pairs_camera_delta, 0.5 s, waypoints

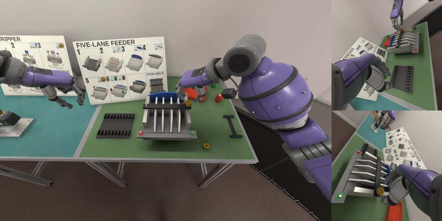R 89 -47 467, 10 48 87, -90 -33 28, 35, tips 15 22 124, 24 72 125, 6 72 125, -10 40 66. L -306 -25 422, 0 64 76, -77 49 -41, 16, tips 15 -32 124, 24 -62 125, 6 -62 125, -10 -41 65. Base. Head 0 50. Camera 503, 0 -64 -76

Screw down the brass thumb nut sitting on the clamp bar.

R: position x=+0 y=-6 z=-6 rotation rx=-4.9 ry=-31.0 rz=-36.1 grip=+1 thumb thumb_x=+0 thumb_y=+0 thumb_z=+0 index index_x=+0 index_y=+0 index_z=+0 middle middle_x=+0 middle_y=+0 middle_z=+0 ring ring_x=+0 ring_y=+0 ring_z=+0 | L: position x=+0 y=+0 z=+0 grip=+1 thumb thumb_x=+0 thumb_y=+0 thumb_z=+0 index index_x=+0 index_y=+0 index_z=+0 middle middle_x=+0 middle_y=+0 middle_z=+0 ring ring_x=+0 ring_y=+0 ring_z=+0 | base forward=+0 left=+0 turn_left=+0.0
